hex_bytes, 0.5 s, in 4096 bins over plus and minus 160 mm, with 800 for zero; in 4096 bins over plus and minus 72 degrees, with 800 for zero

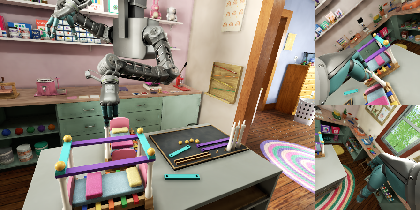R -448 -10 867, 0 100 0, -56 0 -83, 96, tips 15 -12 123, 21 106 124, 4 106 125, -13 107 122. L -166 275 550, 1 100 -7, -29 7 96, 0, tips 15 -37 124, 16 -56 126, 6 -44 66, -10 -41 59. Base. Camera 507, 2 34 94, 100 -6 0

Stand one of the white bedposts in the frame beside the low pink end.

8008008008008008000008008008008008008008008008008008008007F980B891800800800FF180080080080280D7F28008008008007F47F4800800800
